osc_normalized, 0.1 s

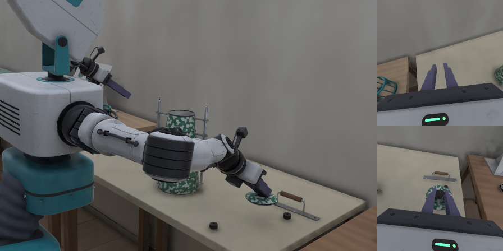R 491 -422 109, 79 2 -61, 2 -100 0, 27. L 528 326 257, 81 -14 -57, -18 -98 -1, 24. Base. Camera -464 -1113 588, 66 70 -25, 74 -67 6

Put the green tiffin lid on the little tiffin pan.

[-0.031, 0.080, 0.078, 0.000, 0.000, 0.042, 1.00, 0.000, 0.000, 0.000, 0.000, 0.000, 0.000, 0.63, 0.000, 0.000, 0.000]
